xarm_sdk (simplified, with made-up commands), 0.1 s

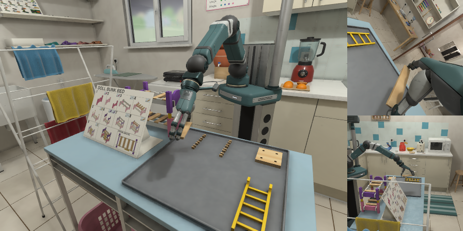R 628 413 184, 15 -9 -98, 67 74 3, 96, tips 15 -19 118, 21 113 120, 3 125 118. Base. Camera 850 930 462, -32 -87 -37, -93 36 -4
arm.set_servo_cartesian([627.9, 412.7, 184.1, 178.2, 9.8, 137.5])
arm.set_gripper_position(850)
arm.move_thumb(14.7, -18.6, 118.4)
arm.move_index(21.1, 113.0, 120.2)
arm.move_middle(3.4, 124.5, 118.1)
base.move(0.0, 0.0, 0.0)

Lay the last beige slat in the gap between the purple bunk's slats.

arm.set_servo_cartesian([627.1, 374.5, 219.0, 177.9, 11.6, 137.0])
arm.move_thumb(15.6, -10.3, 120.9)
arm.move_index(20.1, 104.6, 123.1)
arm.move_middle(3.5, 124.7, 118.0)
